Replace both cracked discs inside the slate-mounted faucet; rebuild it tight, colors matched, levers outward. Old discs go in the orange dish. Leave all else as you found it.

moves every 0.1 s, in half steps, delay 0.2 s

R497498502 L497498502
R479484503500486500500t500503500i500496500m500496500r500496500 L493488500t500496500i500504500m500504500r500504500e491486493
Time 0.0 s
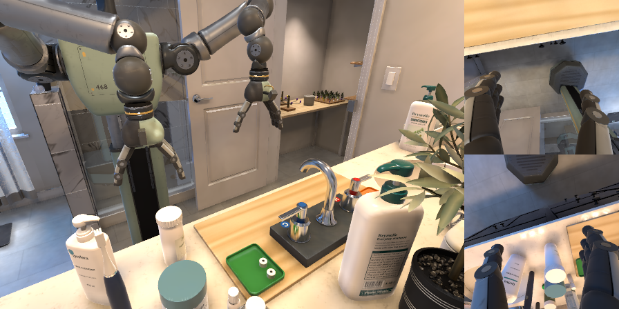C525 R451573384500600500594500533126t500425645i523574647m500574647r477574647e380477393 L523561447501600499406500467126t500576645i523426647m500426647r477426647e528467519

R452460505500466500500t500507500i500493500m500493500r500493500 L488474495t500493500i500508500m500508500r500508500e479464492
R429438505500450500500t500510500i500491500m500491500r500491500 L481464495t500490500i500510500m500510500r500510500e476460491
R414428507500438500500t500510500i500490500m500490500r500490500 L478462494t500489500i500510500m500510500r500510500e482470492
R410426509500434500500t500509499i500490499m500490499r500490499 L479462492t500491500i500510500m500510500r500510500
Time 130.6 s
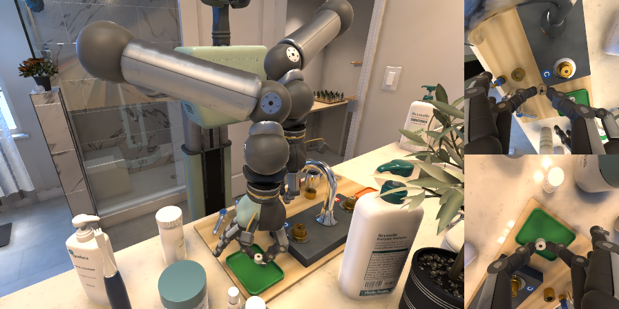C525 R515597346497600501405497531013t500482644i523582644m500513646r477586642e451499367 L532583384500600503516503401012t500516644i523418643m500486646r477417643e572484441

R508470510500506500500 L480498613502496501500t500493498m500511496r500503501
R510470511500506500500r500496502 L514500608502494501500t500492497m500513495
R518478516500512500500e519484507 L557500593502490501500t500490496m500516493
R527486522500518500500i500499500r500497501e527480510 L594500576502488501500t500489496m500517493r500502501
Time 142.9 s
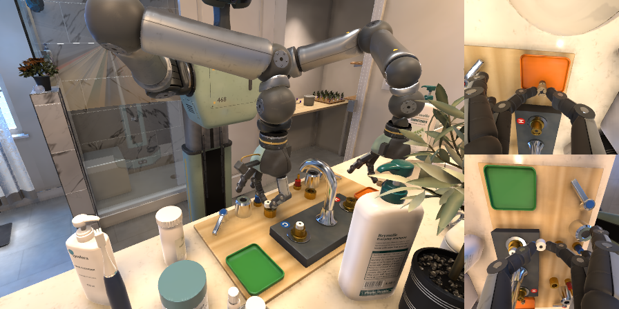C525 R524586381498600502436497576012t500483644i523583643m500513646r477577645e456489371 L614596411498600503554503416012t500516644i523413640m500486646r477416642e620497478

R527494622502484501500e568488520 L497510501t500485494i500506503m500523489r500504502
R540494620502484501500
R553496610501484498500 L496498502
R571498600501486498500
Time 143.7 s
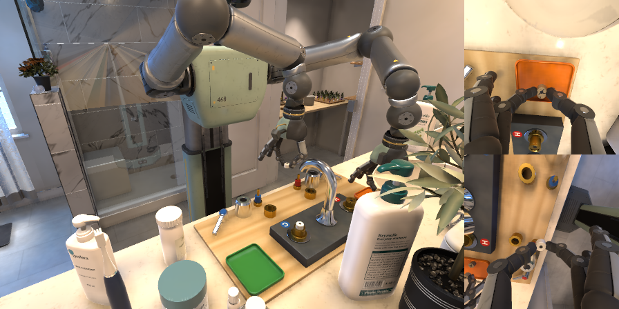C525 R550584426496600502420496560012t500483644i523583643m500513646r477577645e493486387 L614601411498600503554503416012t500516644i523421645m500486646r477422645e621499477

R589498443
R581498414501498498500
R570498402
R563500401
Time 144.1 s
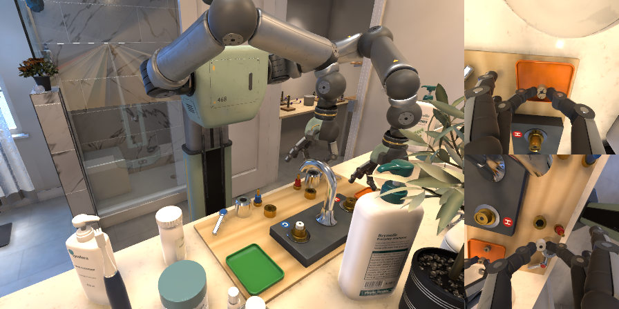C525 R570584415496600502418496557012t500483644i523583643m500513646r477577645e504488395 L614601411498600503554503416012t500516644i523422645m500486646r477423645e620499477

R559504407
R541516436
R523524465
R507518485
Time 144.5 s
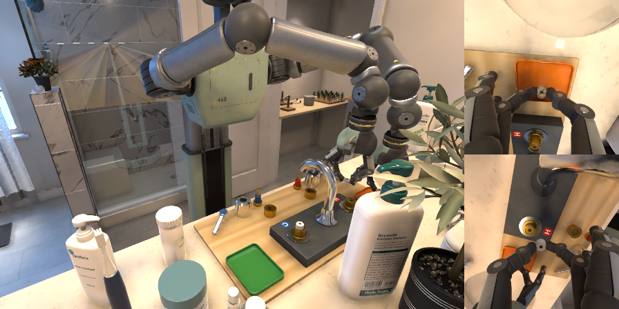C525 R583586396496600503418495556012t500483644i523583643m500513646r477577645e512493402 L614601411498600503554503416012t500516644i523422645m500486646r477423645e621499477

R498506496
hold
hold
R497498501498500499500
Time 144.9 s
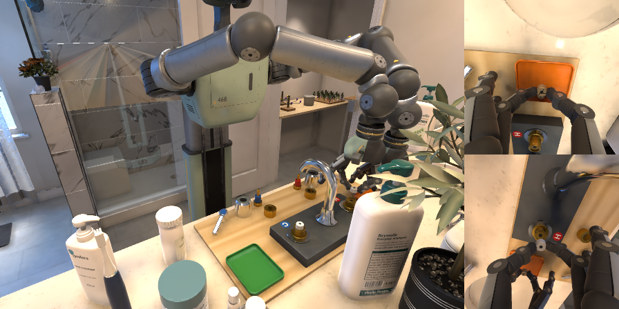C525 R584589394497600502418496557012t500483644i523583643m500513646r477577645e513496402 L614601411498600503554503416012t500516644i523422645m500486646r477423645e621499477

R497498501
hold
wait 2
R494500501 L496500500
R494506501 L497504501
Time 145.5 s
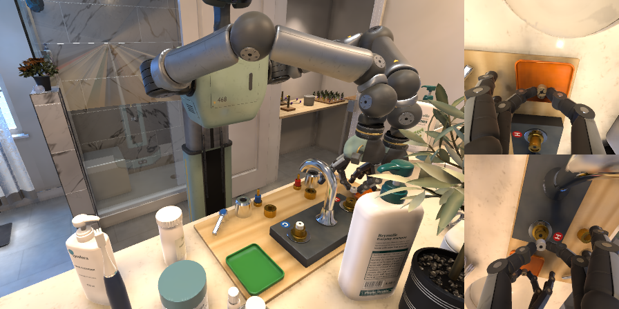C525 R584589394497600502418497557012t500483644i523583643m500513646r477577645e513495402 L614601411498600503554503416012t500516644i523422645m500486646r477423645e621499477

R496510500 L496506502
R496510500 L498506503
R497508501 L499508502
R496508502 L497508501
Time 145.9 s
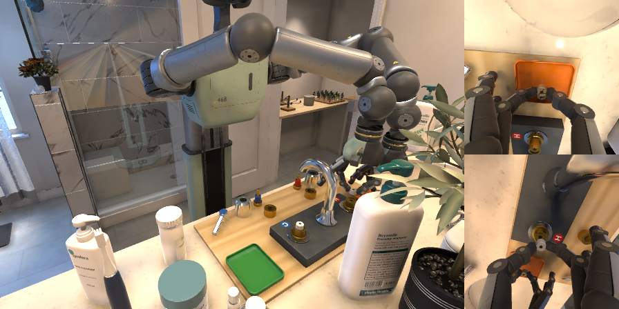C525 R584591394497600502418497557012t500483644i523583643m500513646r477577645e513496402 L614602411498600503554503416012t500516644i523422645m500486646r477423645e621500477

R496508502 L496508502
R496508500 L496508502
R496508500 L497510501
R496508502 L497510501
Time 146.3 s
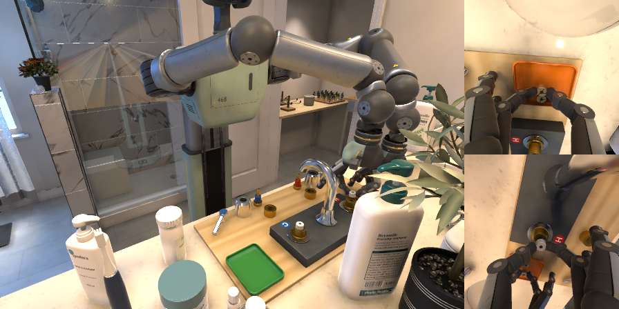C525 R584593394497600502418497557012t500483644i523583643m500513646r477577645e513498401 L614605411498600503554503416012t500516644i523422645m500486646r477423645e621501476

R496508502 L497506501
R497508501
R497506501
R496506502
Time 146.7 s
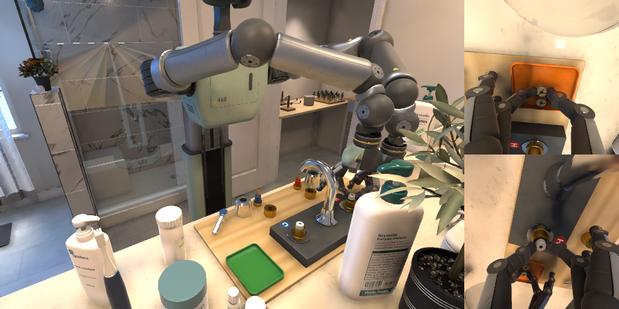C525 R584595394497600502418497557012t500483644i523583643m500513646r477577645e514499401 L614606411498600503554503416012t500516644i523422645m500486646r477423645e621502476

R496498502
hold
hold
hold
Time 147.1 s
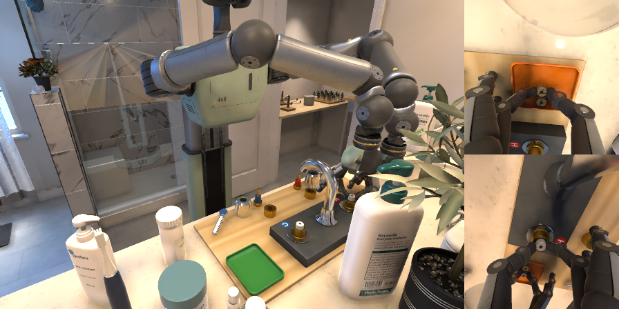C525 R584595394497600502418497557011t500483644i523583643m500513646r477577645e514499401 L614606411498600503554503416012t500516644i523422645m500486646r477423645e621502476

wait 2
Rt500513495i500499500m500479490 Lt500488495i500499499m500520491
R496498500500502500500t500505498m500491496 Lt500495498i500500499m500509497
Rt500499500i500501500m500500501 L497498501500502500500t500501500i500500501m500500501
Ri500501500m500501500 Li500500501m500499500
R496498502500502500500
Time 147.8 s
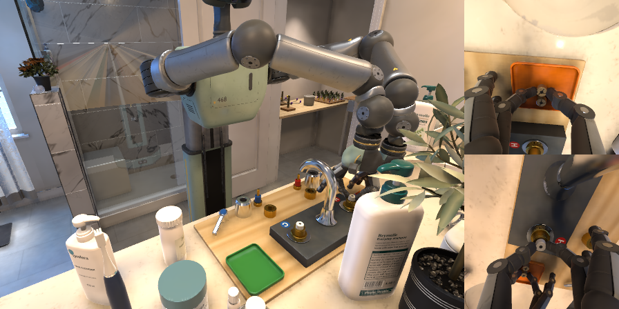C525 R584595394497600502418497557013t500483644i523582644m500513646r477577645e514499401 L614606411498600503553503416013t500516644i523422645m500486646r477423645e621502476

Rt500499500m500500499 L497498501500502500500t500501500i500501500m500500499
R496496502t500498500m500501499 L497494501t500502500m500499499
R496494500t500494500i500505497m500506499r500506497 L497492501t500506500i500494497m500495500r500494497
R496494500t500494500i500510493m500507500r500515492 Lt500506500i500485491m500494500r500485492
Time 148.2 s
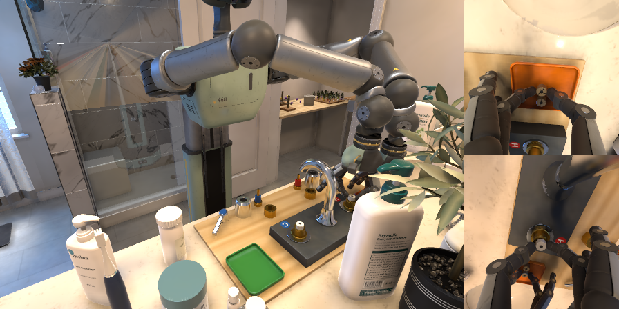C525 R584595394497600502419496558016t500481644i523583643m500515646r477577645e514499401 L614606411498600503552503415016t500518645i523422646m500484646r477423645e621502476

Rt500496501i500511493r500517491 Lt500504500i500484490r500483491
Ri500512492r500516490 Li500489493m500498500r500484490
Rt500500501i500510492m500501501r500511492 Li500490492r500489492
R496494502r500507494 L498492503t500501500i500492494m500499500r500493494
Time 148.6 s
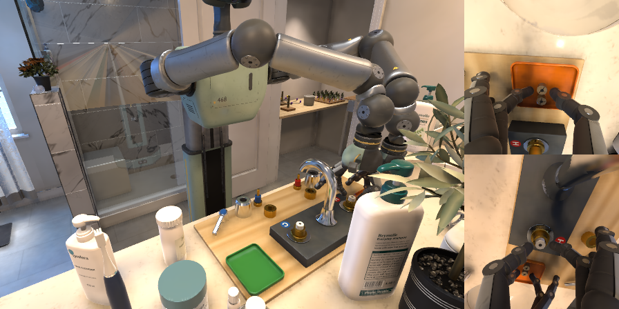C525 R584595394497600502419496558028t500476644i523593637m500521646r477593637e514499401 L614606411498600503552503415027t500523645i523408638m500478646r477407637e621502476

R494468506 L496464502i500496497
R489442514i500507494 L497434501i500496497
R474446533 L491424504i500496496r500497497
R458466554i500504496r500501499 L481430507i500497497
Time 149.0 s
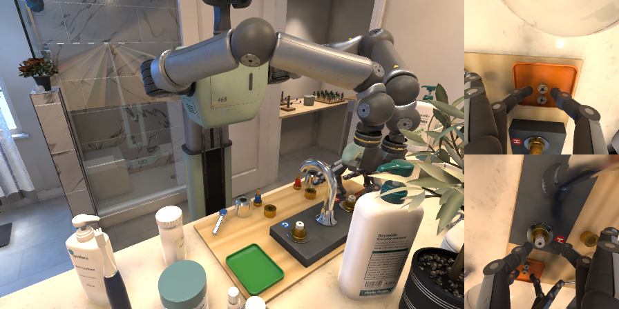C525 R584590395497600502419497558028t500476645i523597634m500522647r477602630e512495401 L614601411498600503552503415029t500524645i523401632m500478646r477400632e621498478

R445486572i500501499 L467446510i500497497
R435496587 L455462514i500497498r500496497
R430498595 L438478520
R426498590502502501500 L420490525503498499500i500497497r500498498e493488496
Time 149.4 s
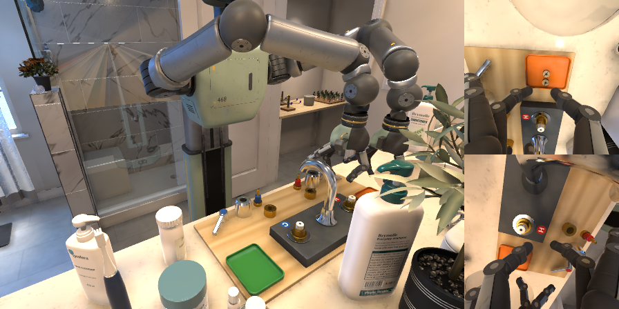C525 R575584408497600501419497558028t500476645i523602630m500522647r477602629e505489395 L609587413498600503552503415029t500524645i523401632m500477646r477400631e620493481

R416500572502508501500e467492474 L408496529e488480490
R404502546502514501500e455476474 L404500531e484476488
R396504507502520501500e438480460 L402502530e485484486
R393506474503524502500e420498444 L401504532e487494480
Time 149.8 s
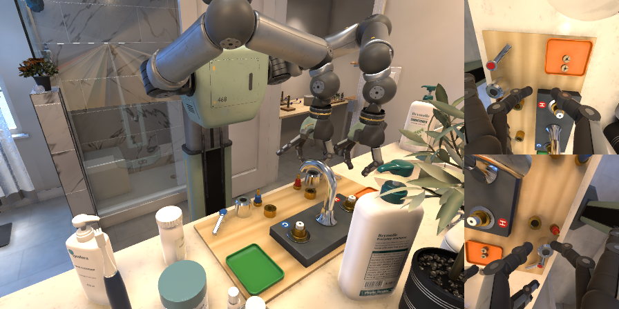C525 R558584425498600502421497561028t500476645i523602629m500522647r477603629e497486390 L592585418498600503553504415029t500524645i523398629m500477646r477397629e618488480

R395506449503528502500e406508440 L402504530503498502500e487498473
R402508438503528502500e402510445 L406504528e483500468
R408512439502526504500e404512453 L415508526e483502468
R422516448501524503500e417516463 L427512525
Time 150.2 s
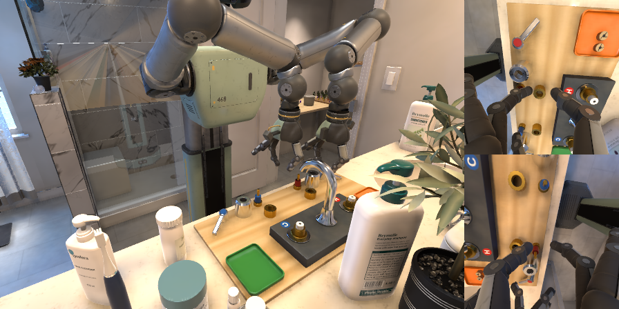C525 R536586419498600504434496575028t500476645i523602629m500522647r477603629e477486377 L571587425498600504554505416029t500524645i523397629m500477646r477397629e614487474

R446526466501516503500 L447518520
R472532484501508503500 L468524513
R492522495 L487518506
R500506500
